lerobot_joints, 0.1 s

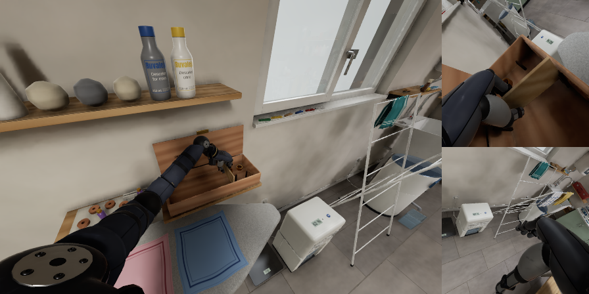R joints 42 89 20 99 93 -115 10, 334 -511 1442, 0 0 -100, 100 0 0, 96, tips 15 -12 123, 21 106 124, 4 106 125, -13 107 122, -28 104 102. L joints 43 30 -20 72 59 -73 -39, 658 268 1037, 8 1 -100, -70 72 -5, 1, tips 15 -36 124, 20 -52 126, 4 -51 124, -12 -50 122, -27 -57 109. Torso joints 851. Base. Head 26 34. Camera 129 39 1581, 74 36 -56, 44 -90 0
{"right_j1.pos": 42.2, "right_j2.pos": 88.7, "right_j3.pos": 19.7, "right_j4.pos": 99.5, "right_j5.pos": 93.0, "right_j6.pos": -114.7, "right_j7.pos": 10.0, "right_grip.pos": 100, "right_thumb_x.pos": 14.9, "right_thumb_y.pos": -12.0, "right_thumb_z.pos": 123.1, "right_index_x.pos": 21.1, "right_index_y.pos": 105.6, "right_index_z.pos": 124.2, "right_middle_x.pos": 3.9, "right_middle_y.pos": 106.3, "right_middle_z.pos": 125.3, "right_ring_x.pos": -12.5, "right_ring_y.pos": 106.7, "right_ring_z.pos": 121.6, "right_little_x.pos": -28.2, "right_little_y.pos": 104.4, "right_little_z.pos": 102.2, "left_j1.pos": 42.9, "left_j2.pos": 29.6, "left_j3.pos": -20.2, "left_j4.pos": 72.0, "left_j5.pos": 58.6, "left_j6.pos": -73.2, "left_j7.pos": -38.7, "left_grip.pos": 1, "left_thumb_x.pos": 14.9, "left_thumb_y.pos": -35.8, "left_thumb_z.pos": 124.2, "left_index_x.pos": 20.2, "left_index_y.pos": -51.8, "left_index_z.pos": 125.8, "left_middle_x.pos": 4.5, "left_middle_y.pos": -51.1, "left_middle_z.pos": 123.6, "left_ring_x.pos": -12.1, "left_ring_y.pos": -49.6, "left_ring_z.pos": 121.6, "left_little_x.pos": -27.3, "left_little_y.pos": -56.9, "left_little_z.pos": 108.7, "t1.pos": 851.4, "forward.pos": 0.0, "left.pos": 0.0, "turn_left.pos": 0.0, "pan.pos": 25.8, "tilt.pos": 34.3}

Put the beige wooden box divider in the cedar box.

{"right_j1.pos": 42.1, "right_j2.pos": 88.8, "right_j3.pos": 19.6, "right_j4.pos": 99.4, "right_j5.pos": 93.0, "right_j6.pos": -114.6, "right_j7.pos": 9.9, "right_grip.pos": 100, "right_thumb_x.pos": 14.9, "right_thumb_y.pos": -12.0, "right_thumb_z.pos": 123.1, "right_index_x.pos": 21.1, "right_index_y.pos": 105.6, "right_index_z.pos": 124.2, "right_middle_x.pos": 3.9, "right_middle_y.pos": 106.3, "right_middle_z.pos": 125.3, "right_ring_x.pos": -12.6, "right_ring_y.pos": 106.7, "right_ring_z.pos": 121.6, "right_little_x.pos": -28.2, "right_little_y.pos": 104.3, "right_little_z.pos": 102.2, "left_j1.pos": 42.7, "left_j2.pos": 29.2, "left_j3.pos": -20.4, "left_j4.pos": 71.3, "left_j5.pos": 58.5, "left_j6.pos": -72.5, "left_j7.pos": -39.2, "left_grip.pos": 0, "left_thumb_x.pos": 12.0, "left_thumb_y.pos": -55.5, "left_thumb_z.pos": 116.3, "left_index_x.pos": 19.7, "left_index_y.pos": -39.0, "left_index_z.pos": 120.4, "left_middle_x.pos": 3.8, "left_middle_y.pos": -47.9, "left_middle_z.pos": 122.2, "left_ring_x.pos": -11.9, "left_ring_y.pos": -47.9, "left_ring_z.pos": 120.5, "left_little_x.pos": -27.4, "left_little_y.pos": -57.4, "left_little_z.pos": 108.9, "t1.pos": 851.4, "forward.pos": 0.0, "left.pos": 0.0, "turn_left.pos": 0.0, "pan.pos": 25.7, "tilt.pos": 34.4}
